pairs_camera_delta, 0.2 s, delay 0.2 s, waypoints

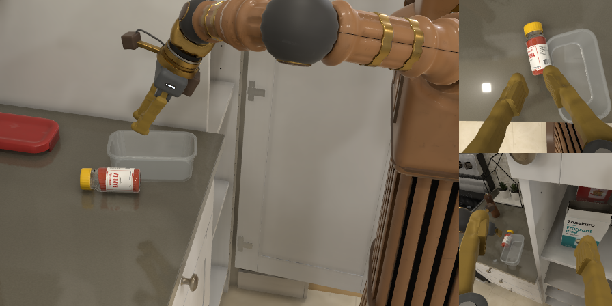R 82 -446 1319, -93 37 1, -10 -28 95, 100. L -146 -56 1287, -50 71 49, -2 -58 82, 20. Camera 1768, 4 -82 -58

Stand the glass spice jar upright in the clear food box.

R: position x=-1 y=+0 z=+0 rotation rx=-0.1 ry=+0.0 rz=+0.0 | L: position x=-38 y=+19 z=+13 rotation rx=-0.1 ry=+4.1 rz=-5.5 grip=+31
